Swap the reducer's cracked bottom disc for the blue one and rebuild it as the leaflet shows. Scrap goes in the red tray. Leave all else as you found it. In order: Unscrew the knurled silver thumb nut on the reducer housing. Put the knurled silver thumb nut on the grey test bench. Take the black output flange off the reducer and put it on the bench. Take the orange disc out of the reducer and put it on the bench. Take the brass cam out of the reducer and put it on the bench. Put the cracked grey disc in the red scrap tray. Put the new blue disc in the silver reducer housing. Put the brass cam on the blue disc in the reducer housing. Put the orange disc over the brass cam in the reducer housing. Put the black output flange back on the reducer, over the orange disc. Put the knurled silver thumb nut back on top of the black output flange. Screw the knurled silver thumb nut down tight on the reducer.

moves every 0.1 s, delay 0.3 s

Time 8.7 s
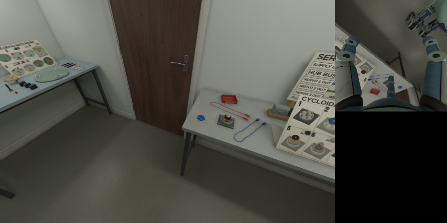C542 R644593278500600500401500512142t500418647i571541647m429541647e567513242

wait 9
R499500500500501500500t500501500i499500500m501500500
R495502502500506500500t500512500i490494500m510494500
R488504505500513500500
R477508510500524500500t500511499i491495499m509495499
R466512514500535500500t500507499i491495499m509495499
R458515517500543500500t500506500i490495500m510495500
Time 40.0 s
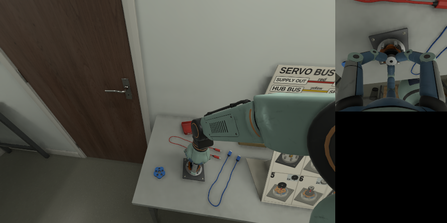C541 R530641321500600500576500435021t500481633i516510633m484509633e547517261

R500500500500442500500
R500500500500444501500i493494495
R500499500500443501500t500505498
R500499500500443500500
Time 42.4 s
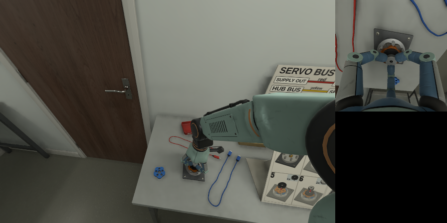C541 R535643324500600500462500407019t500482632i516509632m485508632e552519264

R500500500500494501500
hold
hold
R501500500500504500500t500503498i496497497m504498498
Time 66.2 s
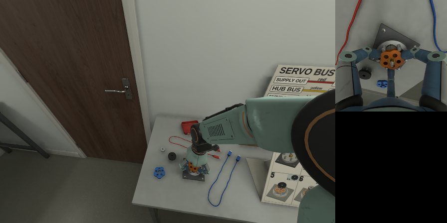C541 R535648324499600502481502402047t500468634i527515631m473515633e552521267

R499499500i495497499
R499497500
R499495500
R500494500
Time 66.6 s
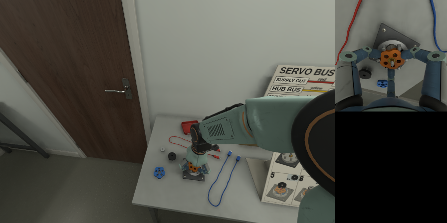C541 R534648324498600502481502402047t500468635i527515632m473516633e551521267

R500495500m505497498
R500497500i494498499
hold
R500499500
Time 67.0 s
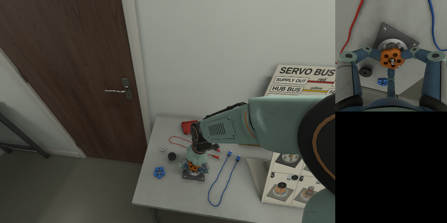C541 R528644322498600502481502402047t500468635i527515632m473516633e546518263

hold
hold
hold
R500494500
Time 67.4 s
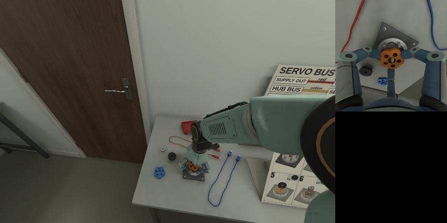C541 R528643322498600502481502402047t500468635i527515633m473515633e546518263

R500487500
R501483502
R504483504500501500500
R511489512500504500500
R519496521499506500500
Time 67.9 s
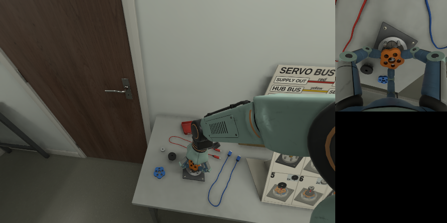C541 R528641321498600502481502402047t500468635i527515633m473515633e547517261

R530500532499510499500
R538501541499513499500
R543501547499514499500
R546500550500515499500
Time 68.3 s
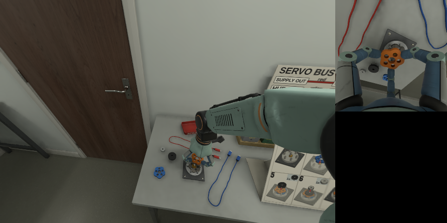C541 R541637331498600502474501403047t500468635i527515633m473515633e555520266

R546500550500516498500
R544501547500515498500
R538504541500512499500
R531508534501510499500
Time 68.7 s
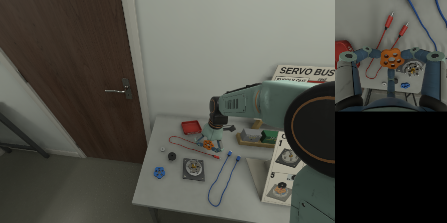C541 R557637349499600500456500410047t500468635i527515633m473515633e558527276

R520519522501507499500
R511530512501504499500
R504533505
R500528501
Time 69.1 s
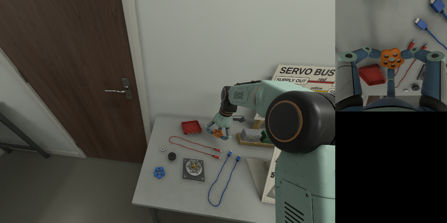C541 R568637364500600499440500420047t500468635i527515633m473515633e559537287

R499521500t500504498i495497498m505498499
R500513500
R500506500
hold
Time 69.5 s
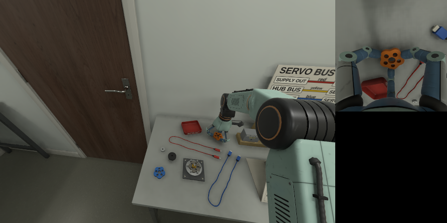C541 R571651368501600500437500422047t500468635i527515633m473515633e561546293

hold
R500501500t500502500i497498499m502498500
R500500500t500500501i499500500m500500501
R500499500t500498503i502501501m498501503
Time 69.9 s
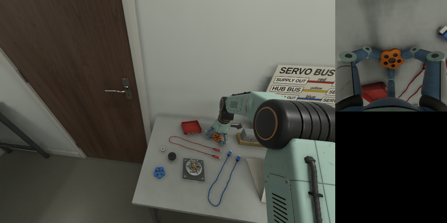C541 R577655370501600500437501423047t500468634i527515633m473516633e567548296

R500497500i502501501m498501503
R499493500
R499490500
R500492500t500500499i502501502
Rt500499499
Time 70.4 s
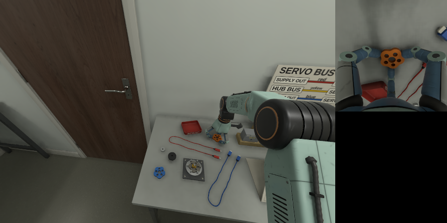C541 R577654370501600500437501422051t500466637i529516634m471517636e566547296

Rt500499500i501501502m499500500
hold
R500499500t500503498i494497496m504498496
R500494500t500512496i489494496m510495496
R500487500
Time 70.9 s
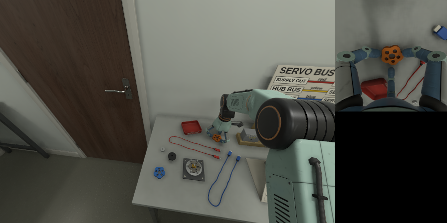C541 R571650368501600500437501422053t500466636i531518637m470517637e561544293

R498477498500501500500i494497499
R496470495500502500500i495497499m505497499
R489474487500504500500i496497500m504497500
R480483478500506500500t500505499i498499499m502498499
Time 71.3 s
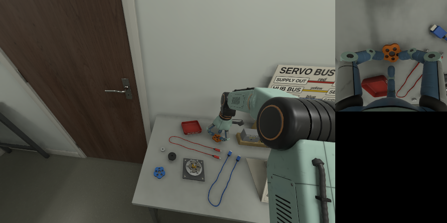C541 R571646368501600500437501422033t500476633i522512633m478513633e561543292

R470492468499509500500t500511495i491495493m510494493
R464497460499512500500t500502499i496498498m504497498
R460499455500514501500t500506496i487492492m513493492
R457500452500514501500t500499501i499500501m501500501
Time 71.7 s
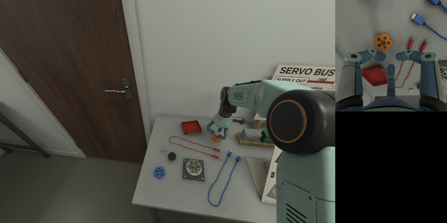C541 R564636360501600501431501427024t500480632i518510632m482510632e558535284

R457500452499514501500t500497503i505503504m495503504
R457500453499514501500
R463500459499512501500
R470501466499510501500
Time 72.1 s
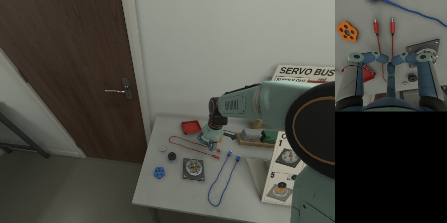C541 R552637343501600501418501443008t500485629i509505627m491505627e557525274

R479503477500507501500
R487505486499505500500
R494504494
hold
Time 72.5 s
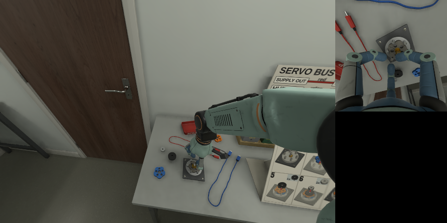C541 R537638325500600501409501459022t500481633i516510632m484509632e553518262

R500500500500500501500
hold
hold
hold
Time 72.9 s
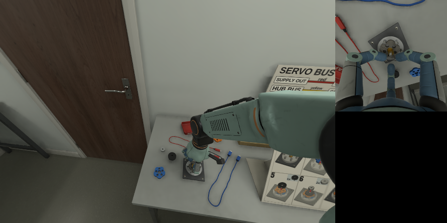C541 R529637321500600500408500461022t500480633i516510632m484509632e547516259

R500506500
R500512500
R500515500
R500516500
R500513500
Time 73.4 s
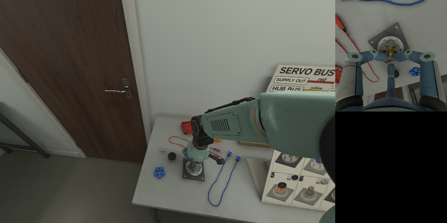C541 R535641324500600500408500461022t500480633i516510632m484509632e552519263

R500509500
hold
hold
hold
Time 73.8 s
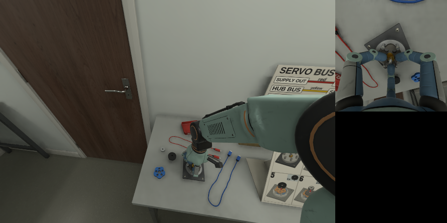C541 R529645321500600500408500461022t500480633i516510632m484509632e546519264

R500500500
Rt500506500i496498500m504498500
hold
R500501500i496497500m504498500
Ri496497500m504497500
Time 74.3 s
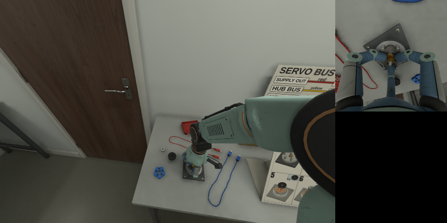C541 R535647324500600500408500461021t500482633i516510632m484509633e551521267

Rt500499500i496497500m500499500
Rt500501499i498499499m502499499
Rt500504497i496498496m504498496
Rm505498496
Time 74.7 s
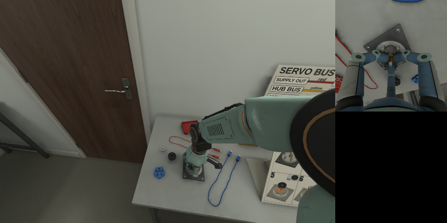C541 R529646321500600500408500461013t500485633i512507633m487507633e546519265

Rt500503499i498499498m504498498
Rt500502499
hold
R500497500
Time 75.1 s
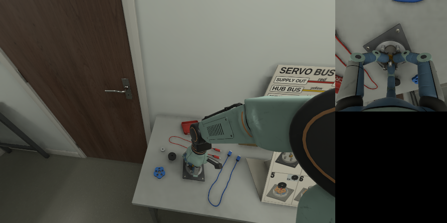C541 R529646321500600500408500461012t500486632i512507632m488507632e546519265

R500495500
R500493500
R500492500
R500490500i497498498m503497497
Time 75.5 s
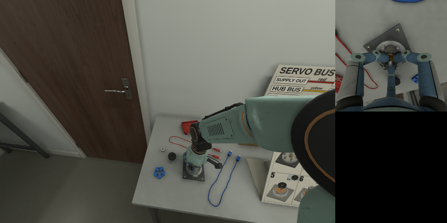C541 R529645321500600500408500461012t500486632i512507632m488508632e546519264

R500488500
R500488500t500503498
R500489500i496499498
R500493500
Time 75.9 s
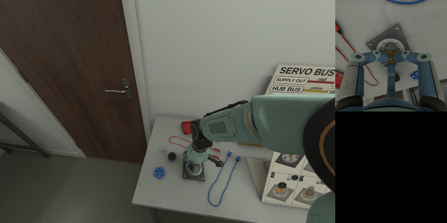C541 R529641321500600500408500461012t500486632i512507632m488507632e546518262

Ri496498498
Rm504497498
hold
R500500499
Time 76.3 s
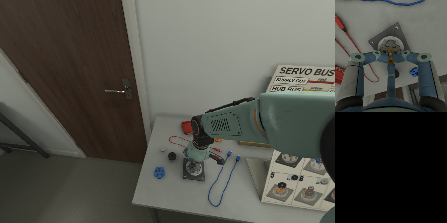C541 R535639324500600500408500461012t500486632i512507632m488507632e553518262

R497497496m504497497
R492494490500499499500i496498497
R486495480501499498500
R479498471501500498500
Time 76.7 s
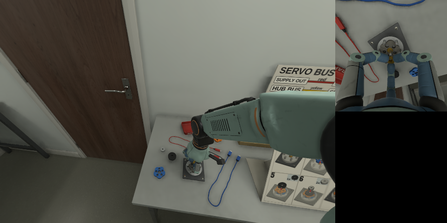C541 R529637321500600500408500461012t500486632i512507632m488507632e547516259

R475500464500500498500
R473501462500500498500
R476506466501500498500
R481512473500500498500
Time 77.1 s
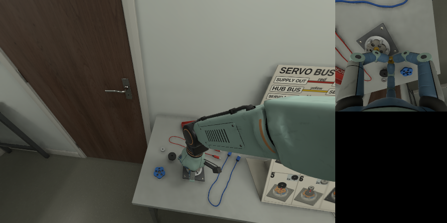C541 R526637311503600502408503460012t500486632i512507631m488507632e552515254

R488523483
R494531492
R498530498500500500500
R499525499
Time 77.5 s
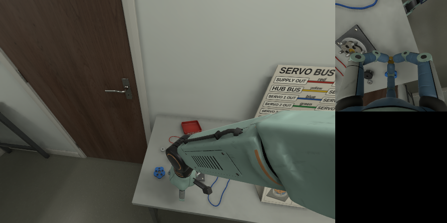C541 R518641300506600503408507460012t500486632i512507631m488507632e550514252

R500518499
R500510500
R500504500
hold
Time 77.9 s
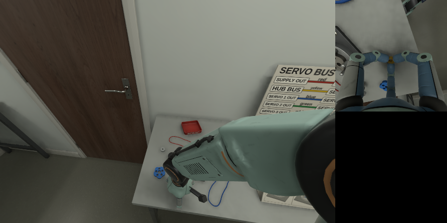C541 R512652296506600502409507460012t500486632i512507631m488507632e539516258

hold
Rt500502499i498499499m502498499
Rt500501500i499500500m501500500
Rt500498500i502501500m498501500
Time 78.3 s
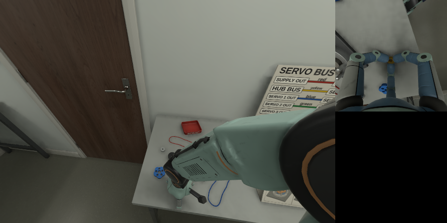C541 R517655299506600502408507460012t500486632i512507631m488507632e543519262

Rt500495500i504502500m496502500
Rt500488501i509505500m490505500
Rt500481502i517510504m481511504
Rt500484503m483510505
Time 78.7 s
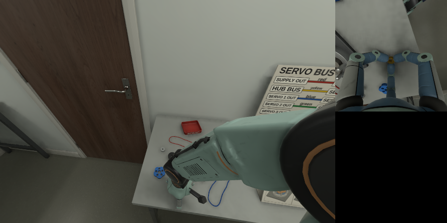C541 R517655299506600502408507460014t500485633i513507632m487508632e543519262

Rt500491502i513508504m484510505
Rt500497502i510506504m487508505
Rt500500501i509505504m488507505
Rt500500501i508505504m490507505
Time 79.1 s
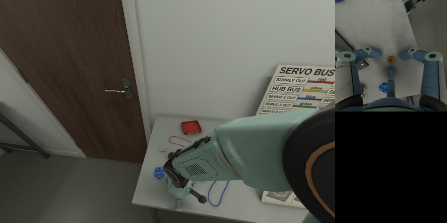C541 R517655299506600502408507460046t500466635i525514633m474515633e543519262

Ri508505504m490506505
R500504500
Ri507504504m491506505
Ri507504504m491505505
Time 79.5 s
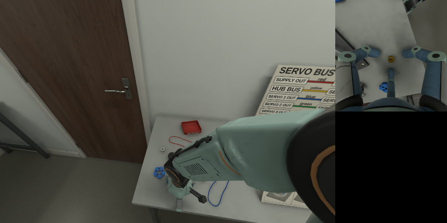C542 R513656296505600503409506459054t500465637i530517635m469518635e540521259

hold
R500502500
R500498500m492505505
R500489500m493504504
R500475500i500500501m496502502
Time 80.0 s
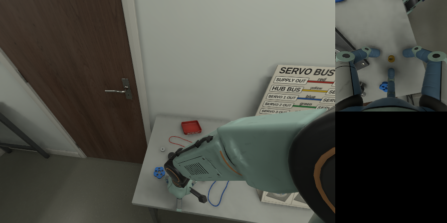C542 R513656296505600503409506459055t500465637i531518636m469518636e541520259

R501466502500498500500i495497498m505497498
R505466506500493500500m508495496
R511474514499483500500i495497497
R518484524498471500500
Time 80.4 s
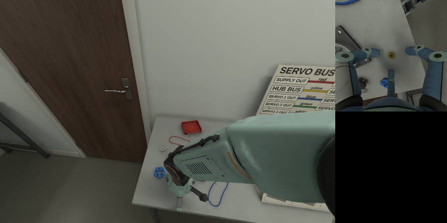C541 R512647296506600503409506460065t500465637i537521639m461523641e541515254

R524494533497462500500
R528499538497456501500
R528500536498457501500
R525501531499461500500
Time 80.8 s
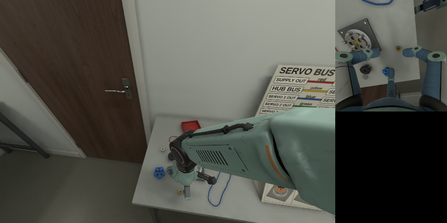C541 R524636307504600502427505432055t500465637i531518636m469518637e552514252

R518504522500472500500
R510508513501484500500
R504508506501493500500
R501504502500497500500
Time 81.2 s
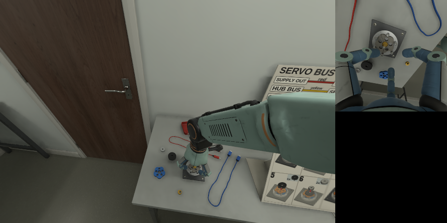C541 R528635318502600501473501404055t500465637i530518636m469518637e547515255

R500501500
hold
hold
R500506499
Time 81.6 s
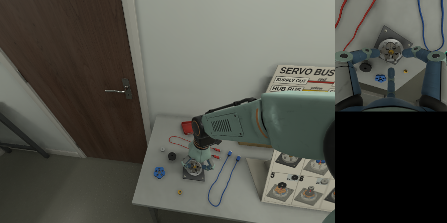C541 R531637321502600501489501401055t500465637i530518636m469518637e547516259

R500512499
R500517500
R499518500
R499516500
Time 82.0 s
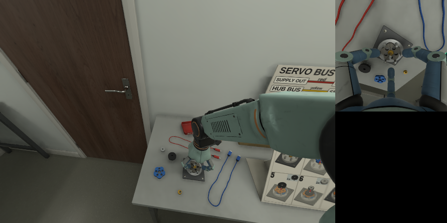C541 R537641324502600501488501401055t500465637i530518636m469518637e553518262

R500511500
R501506500
hold
R500501500
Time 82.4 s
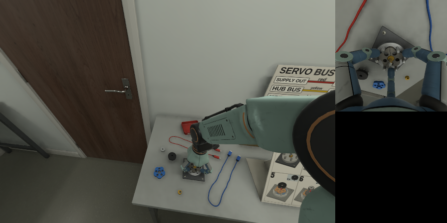C541 R530646321502600501489501401055t500465637i530518636m469518637e546519264

hold
Rt500501498i496497496m505497496
R500503500t500503496
R500504500i496498497
R500504500t500502499i501501501m500500499
R500503500t500500503i497499500m502499500
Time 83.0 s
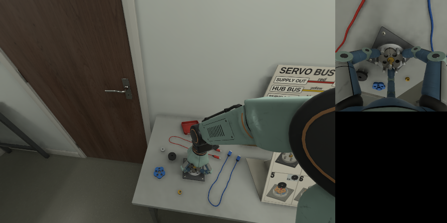C541 R536649324502600501488501401049t500466635i528516634m472516634e551521268

R500503500t500503502i494496498m505497499
hold
R500504499
R500503499
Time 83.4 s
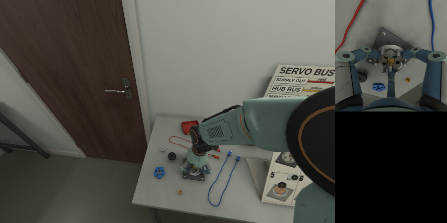C541 R536649324502600502488502401049t500467634i528517633m473516633e551521268

R501500499
R501497499
R500494500
R500492500i495498498
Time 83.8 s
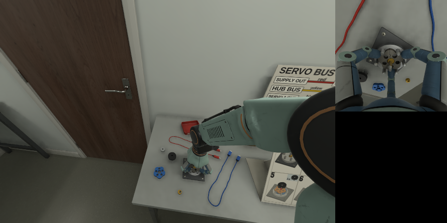C541 R537649324502600502488502401047t500467634i528516633m474516633e551521268

R500492500
R500493500
R500495500
hold
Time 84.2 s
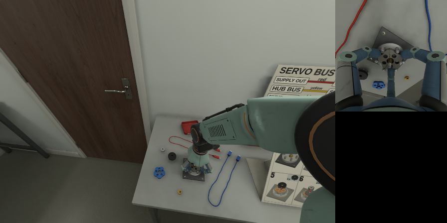C541 R531645321502600501489502401047t500467636i527515633m473515633e546518263

hold
hold
R500494500
R500487500
R500481500
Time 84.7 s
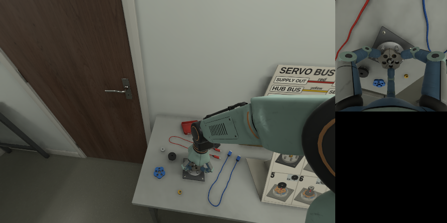C541 R537645323502600501488501401047t500467636i527515633m473515633e552520265

R500479503500501499500
R501486511
R503495522500502498500t500504498i496497499m504498499
R505500536500504497500
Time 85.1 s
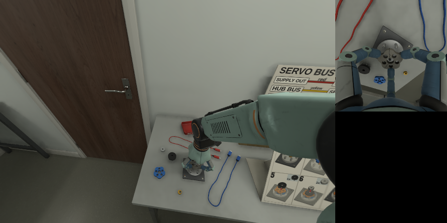C541 R531637321502600502489502401047t500467636i527516633m473515633e547516258

R506500549501505496500
R507500558502506495500
R508501565502507494500t500504498i494497497m506496497
R508501567502507494500t500505495
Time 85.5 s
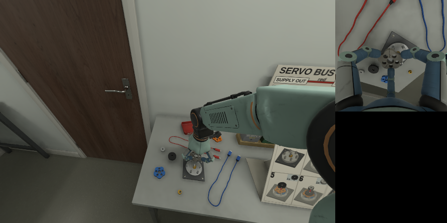C541 R538636336505600501484502401047t500467635i527515633m474515633e551522270

R508501566503507494500
R508500562503507494500
R507501557503506494500
R505506545503504496500
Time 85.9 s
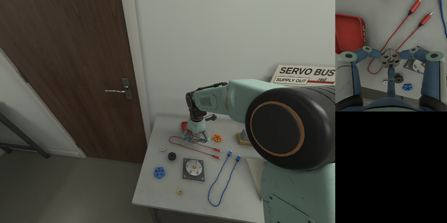C541 R542636363514599502474506404045t500468634i526515633m474516634e548538288

R504510533502503497500
R503510519502502498500
R501510508
R500505502
